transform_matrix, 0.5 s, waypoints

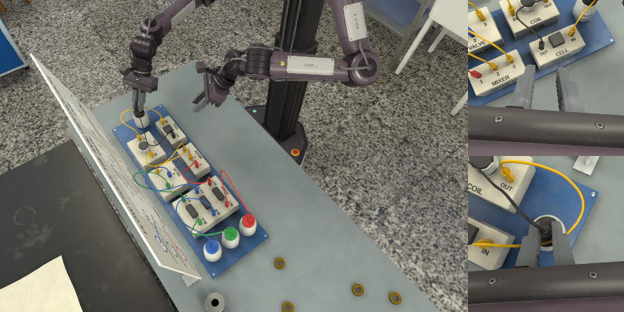R 635 -26 112, 46 26 -85, 50 -87 1, 12. L 502 165 211, 54 -32 -78, -50 -86 0, 24. Base. Camera 835 797 1046, -32 -42 -85, -80 60 1
right matrix: 0.732 0.499 0.464 0.635 0.425 -0.867 0.262 -0.026 0.533 0.006 -0.846 0.112; gripper: 0.012
left matrix: 0.672 -0.505 0.542 0.502 -0.392 -0.863 -0.318 0.165 0.628 0.002 -0.778 0.211; gripper: 0.024
base: 0.000 0.000 0.000

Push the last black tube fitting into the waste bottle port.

right matrix: 0.733 0.498 0.462 0.635 0.425 -0.867 0.259 -0.027 0.530 0.006 -0.848 0.111; gripper: 0.027
left matrix: 0.757 -0.254 0.602 0.486 -0.196 -0.967 -0.161 0.154 0.623 0.004 -0.782 0.218; gripper: 0.028
